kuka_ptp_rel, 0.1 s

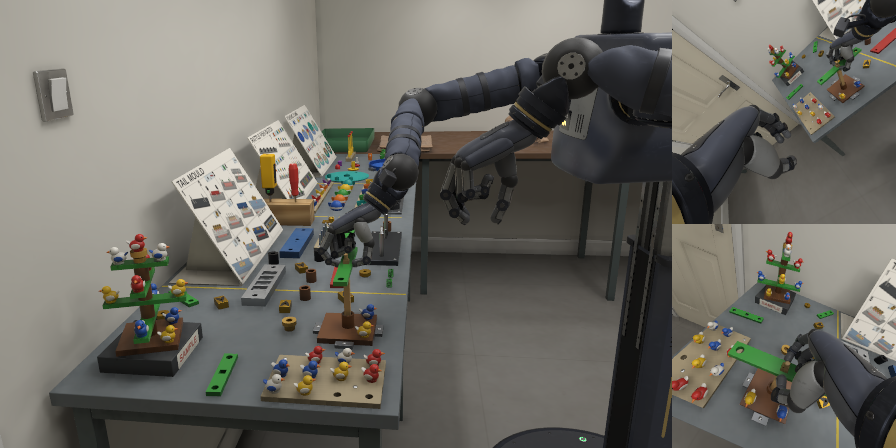R joints 79 10 -104 84 37 -59 113, 595 85 938, 6 36 -93, 98 -19 -1, 12, tips 18 28 106, 18 65 108, 6 45 62, -10 43 56, -22 42 51. L joints 93 96 -81 127 88 -64 15, 419 370 1132, -1 0 -100, -96 29 1, 28, tips 14 -25 125, 23 -68 125, 6 -68 125, -10 -40 66, -21 -39 60. Torso joints 772. Base. Camera 651 1128 1374, -4 -95 -31, -100 5 -3

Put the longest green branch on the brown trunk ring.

R: PTP_REL {A1 -1.87, A2 -0.47, A3 -0.33, A4 -1.66, A5 -1.75, A6 1.11, A7 0.35}
R: GRIP(0.0)
L: PTP_REL {A1 0.01, A2 -0.01, A3 0.01, A4 0.04, A5 -0.03, A6 -0.02, A7 0.06}
L: GRIP(28.0)
